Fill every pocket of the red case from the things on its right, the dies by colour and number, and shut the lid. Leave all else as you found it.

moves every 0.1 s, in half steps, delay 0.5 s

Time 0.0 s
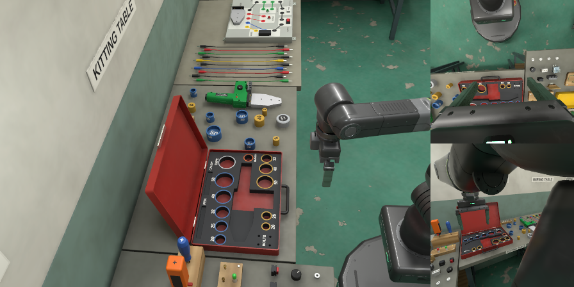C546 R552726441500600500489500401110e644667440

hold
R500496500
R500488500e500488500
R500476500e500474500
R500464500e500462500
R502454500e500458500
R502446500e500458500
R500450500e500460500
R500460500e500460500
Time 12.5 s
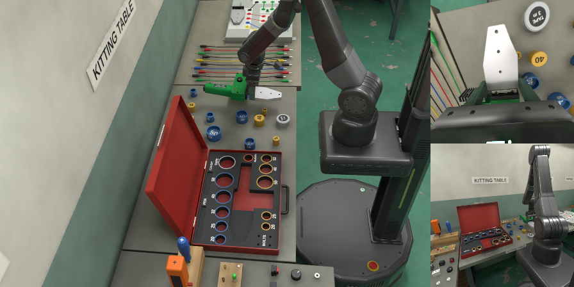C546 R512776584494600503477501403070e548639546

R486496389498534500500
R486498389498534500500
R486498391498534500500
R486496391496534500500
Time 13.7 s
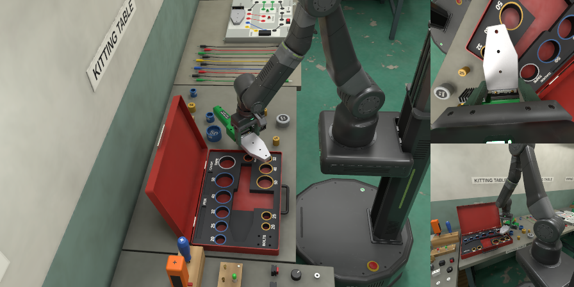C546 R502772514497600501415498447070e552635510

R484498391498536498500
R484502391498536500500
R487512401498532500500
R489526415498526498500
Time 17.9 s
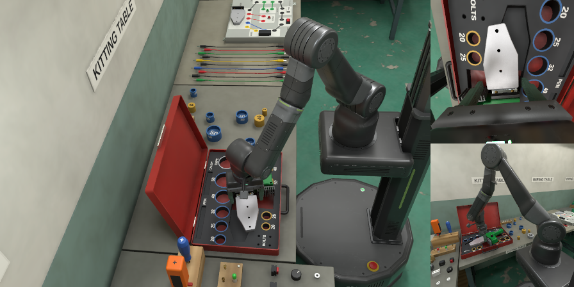C546 R498786462502600505400503495085e543650477

R502494502
R502488502
R500480498500502500500
R495474492498508502500
R490472483496512502500
R487480475496518502500
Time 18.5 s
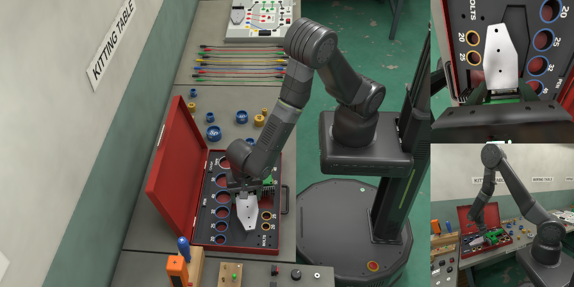C546 R498786462502600505400503495070e543650477

R487490473496520502500
R488494479496516502500
R493494487496510502500
R497494494498506502500
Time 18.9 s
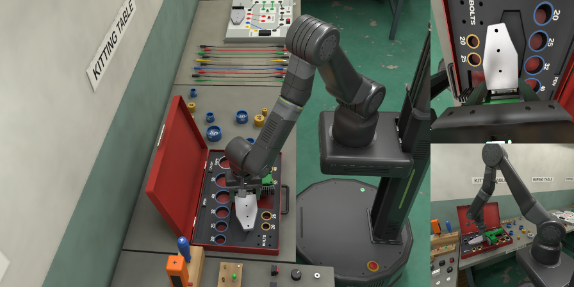C546 R497783460502600504400502499070e544648478

hold
hold
hold
hold
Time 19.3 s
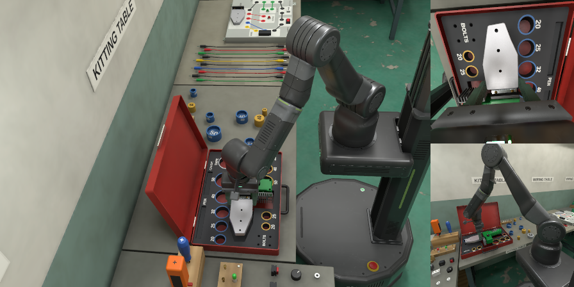C546 R494782455500600501401500512070e544649477

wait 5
R504500500
R504508500
R504514500
R504518502
R504518502
R502518502
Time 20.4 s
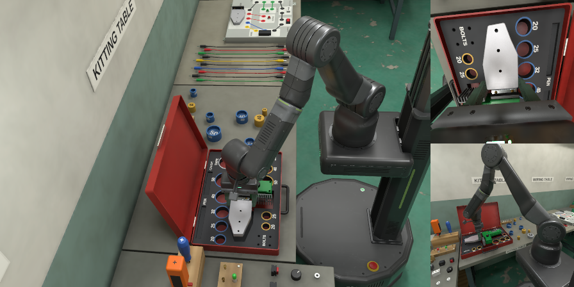C546 R493782455500600500401500513070e544649477

R502514502
R502510502
R502502502
hold
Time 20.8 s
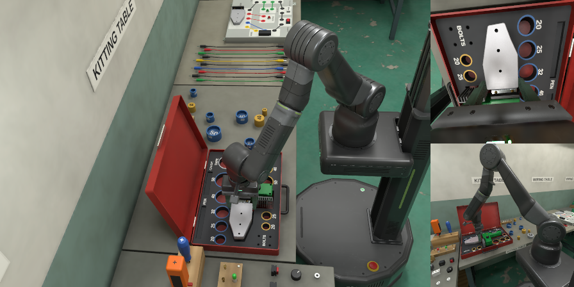C546 R494786454500600500401500513070e543651475

hold
R502498502498500500510
R502498502498500500505
R502498502
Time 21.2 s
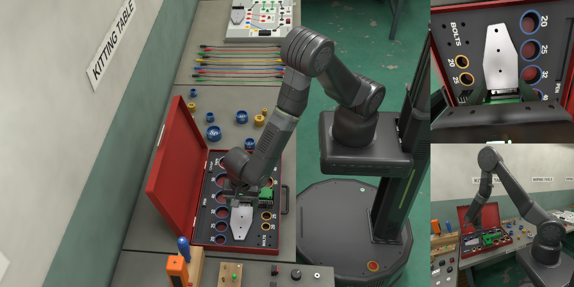C546 R494790454500600500401500513070e541653473

hold
R502490502
R502476502
R501462510
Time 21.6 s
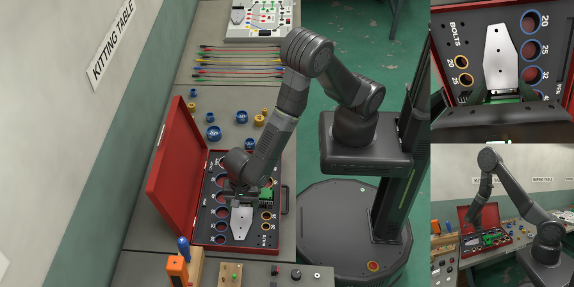C546 R494790454500600499401500513070e540653473

R499448526500498500500
R494450553
R491462581500496500500
R487476600502496500500
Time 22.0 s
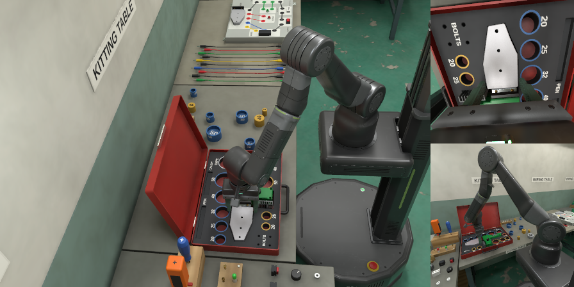C546 R494789454500600499401500513075e541653474

R485488608502496500500
R486496610500496500500
R488498610500496500500
R488498610502494500500
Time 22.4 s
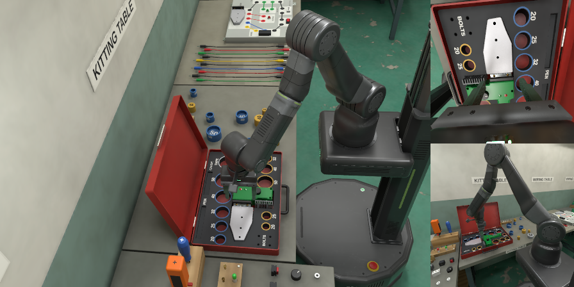C546 R493779462500600499401500512075e544647481

R486498610
R486498610500496500500
R488498610500496500500
R485498608502496502500
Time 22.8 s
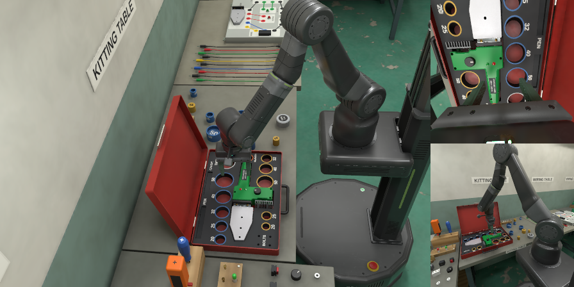C546 R489777485500600499400500509075e543643493

R481500607502494502500
R473500605
R465500602502496500500
R455502591502496500500
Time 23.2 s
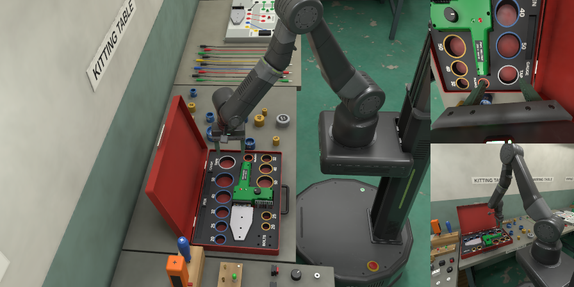C546 R486777509500600499400500505075e539642505

R447506572500496500500
R453514549
R473520525502498500500
R489518509
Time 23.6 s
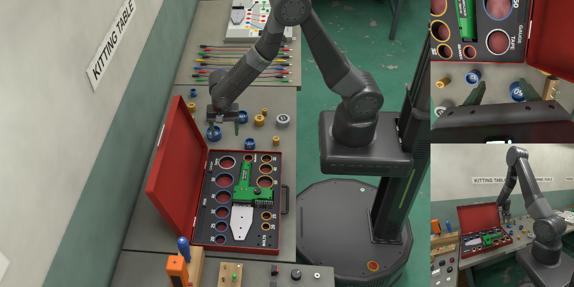C546 R481777533500600499400500502075e535643517

R498510502
R500504500
hold
hold
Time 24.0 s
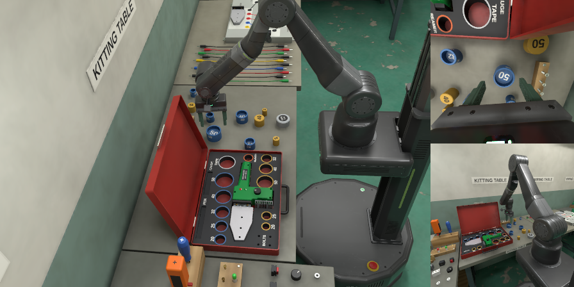C546 R471780547500600499400500500075e527649526

hold
hold
hold
hold
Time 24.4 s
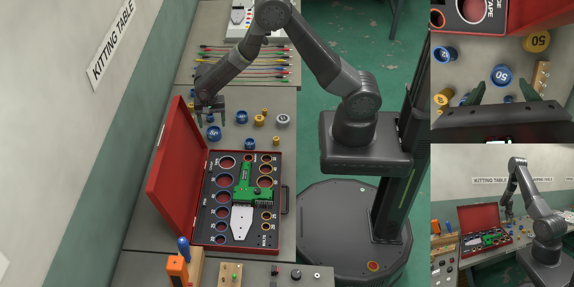C546 R470782547501600500400501499075e525651527

R504498498
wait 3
R502508500
R504518500
R506528499500500502500
R504534498
R504530498
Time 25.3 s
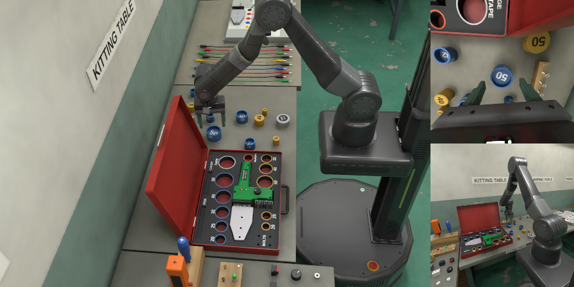C546 R470782547500600500400500499075e525651527

R502522500
R502510500
hold
hold
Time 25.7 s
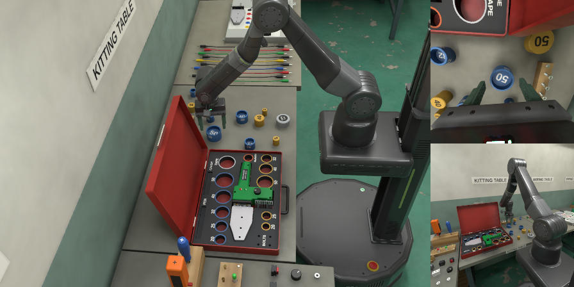C546 R470786547500600500400500499075e523653527

hold
R500498500500500500476
hold
hold
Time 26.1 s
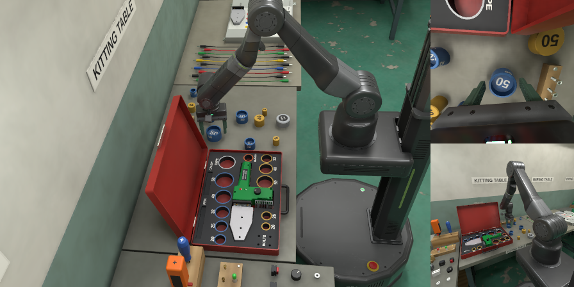C546 R471791547500600500400500499075e520656527

hold
hold
hold
hold
hold
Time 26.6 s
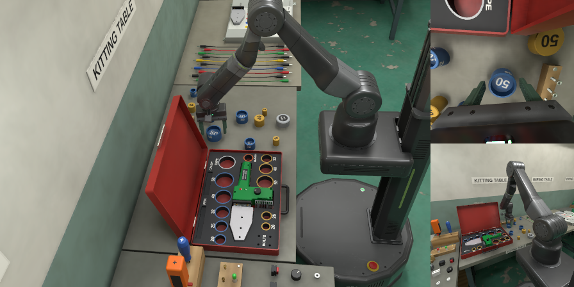C546 R470791547500600500400500499075e520656527

R502492500500500500490
R502476500
R504452500
R508428495500498500500
R519422486500496500500
R529436475500494500500
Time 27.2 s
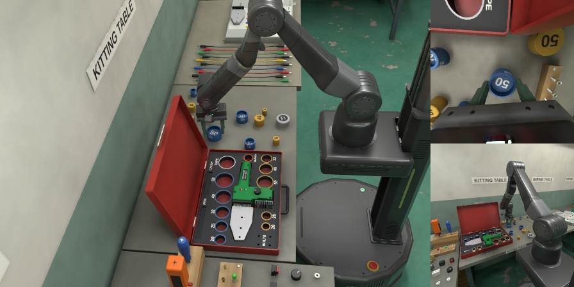C546 R471791547500600500400500499058e520656527

R538458456500490500500
R541480435500486500500
R535494416500482500500
R523500399498480500500
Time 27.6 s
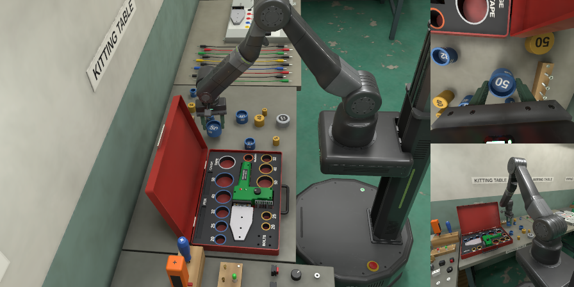C546 R471782546500600500400500498058e526650526

R508498390498480500500
R502498389500482500500
R498500390500482500500
R496504390498482500500
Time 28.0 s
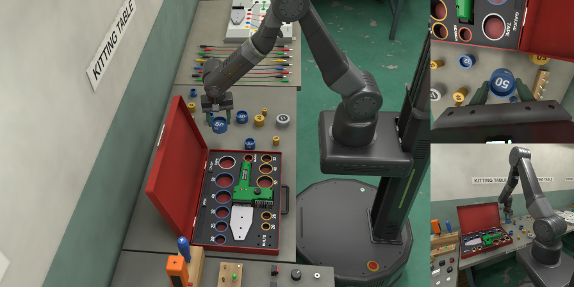C546 R478772537500600500400500491058e536642521

R495512396498482500500
R494526410500484500500
R495534438500490500500
R499534470498494500500
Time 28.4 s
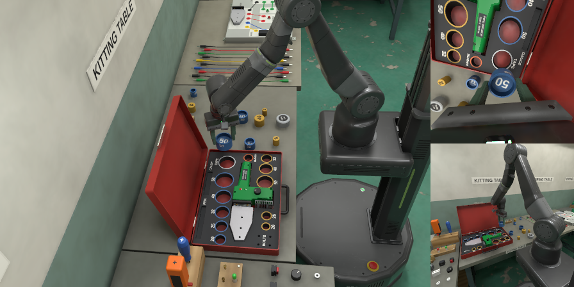C546 R481772514499600500403500477058e539641509

R501524492
hold
hold
hold
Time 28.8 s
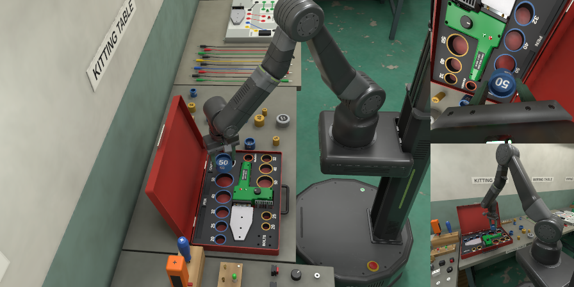C546 R480776492500600501407500464058e538645498

R502498502
hold
hold
hold
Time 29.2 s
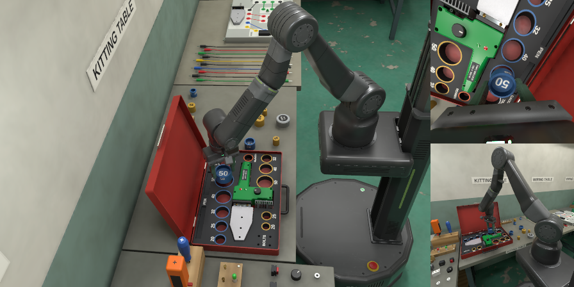C546 R479781487500600500408500462058e534648494

R502498504
hold
hold
hold
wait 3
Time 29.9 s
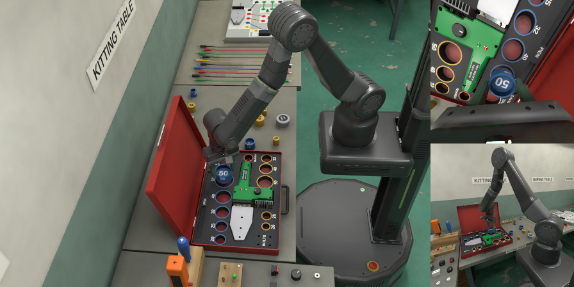C546 R479781488500600500408500462058e534648494

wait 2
R502506498
R502516498
R502524498
R502526500
R502524502
R502520502
R502510502
hold
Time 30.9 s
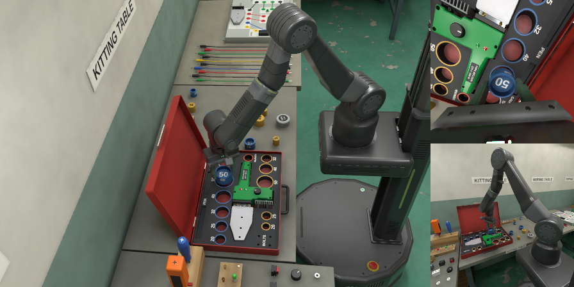C546 R479783487500600500408500462058e533649494

hold
R502498502500500500511
hold
hold
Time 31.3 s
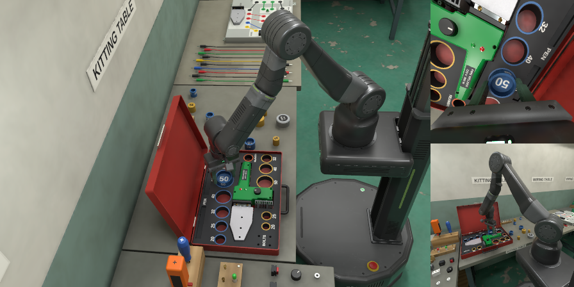C546 R479789487500600500408500462058e530653492

hold
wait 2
R502496500
R502486500
R502470504
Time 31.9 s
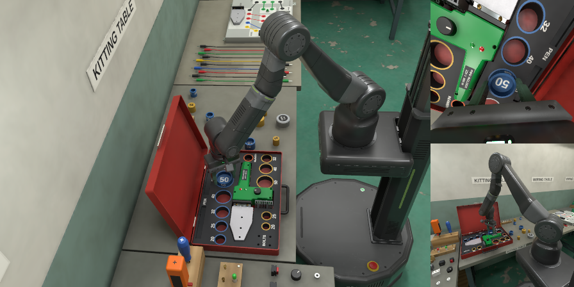C546 R480790487500600500408500462058e529653492

R511456513
R523450528
R539456548500502500500
R555468567
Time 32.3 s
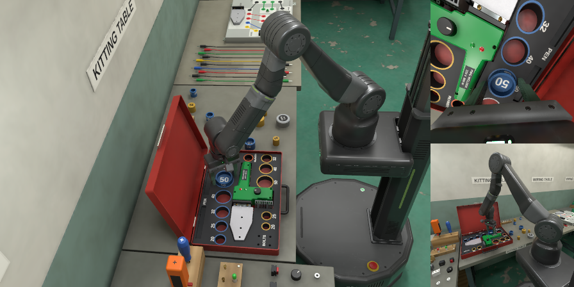C546 R479789487500600500408500462069e529653492

R565482578
R567492581
R567498581
R567498581500502500500
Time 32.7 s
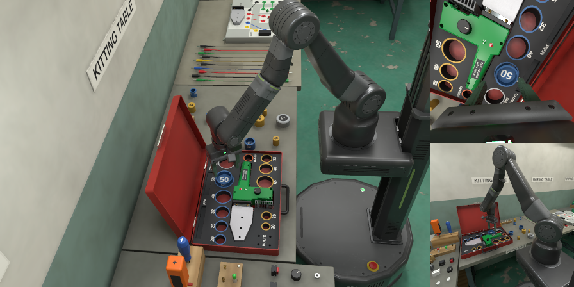C546 R483780491500600500408500462069e535647495

R567498583
R567500583
R569500581
R567500581502502500500
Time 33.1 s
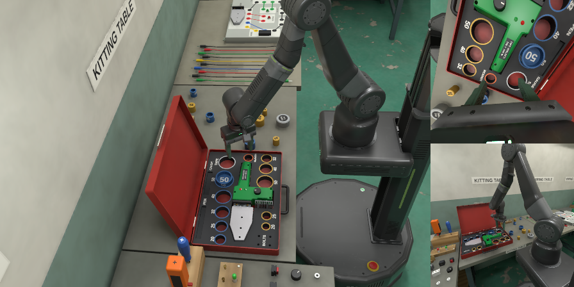C546 R496777508500600500407500462069e544640505

R567498581
R567500581
R567502581
R565506580
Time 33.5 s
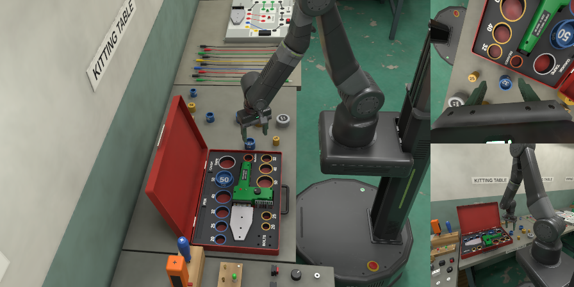C546 R511777526500600499407499463069e549635514

R558514572502502500500
R549522559
R532524539
R516522518
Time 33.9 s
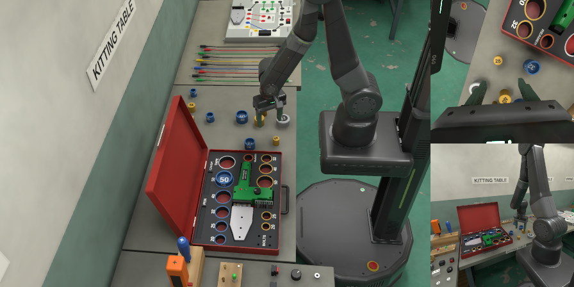C546 R525777543499600499407499464069e554633524

R505514508
R502508502
hold
R500500500
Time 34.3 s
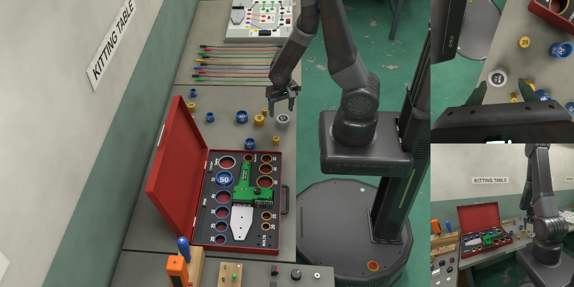C546 R537781558499600500406499465069e555633534

hold
hold
hold
hold
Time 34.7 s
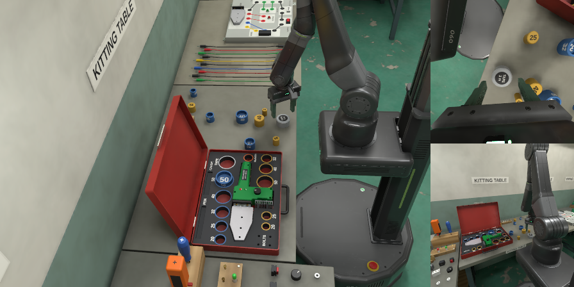C546 R538783559500600500406500465069e551636538

hold
R500498498
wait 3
R502508498
R502516498
R502524498
R504530500
